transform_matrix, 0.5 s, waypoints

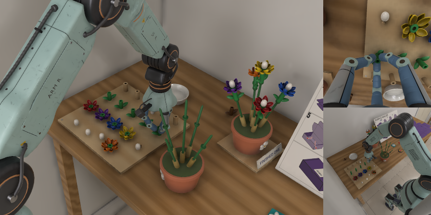R 488 95 821, 0 0 -100, 36 93 0, 8, tips 0 -11 146, 11 6 146, -10 5 146. Base. Camera -164 -546 1658, 55 54 -64, 71 -71 2
matrix: -0.932 0.362 0.004 0.488 0.362 0.932 -0.002 0.095 -0.004 0.000 -1.000 0.821; gripper: 0.008; thumb: 0.000 -0.011 0.146; index: 0.011 0.006 0.146; middle: -0.010 0.005 0.146
base: 0.000 0.000 0.000

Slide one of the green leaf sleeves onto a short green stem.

matrix: -0.932 0.362 0.006 0.488 0.362 0.932 0.006 0.095 -0.003 0.008 -1.000 0.843; gripper: 0.000; thumb: 0.000 -0.002 0.142; index: -0.001 -0.001 0.139; middle: 0.002 -0.001 0.139
